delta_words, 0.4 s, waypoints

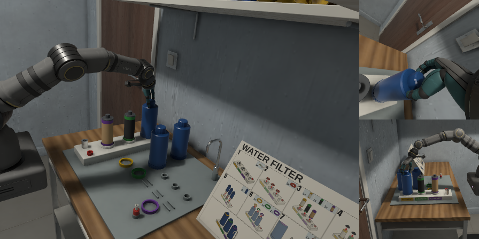R -91 385 1073, 16 98 7, 8 -8 99, 52, tips 12 7 104, 20 72 105, 5 72 105. Base. Camera 608, 5 39 92, 99 -12 0

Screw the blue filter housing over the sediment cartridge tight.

R right 2 up 1 near 2 ccw 6 close 8t501506499i500494500m500494500 B500500500
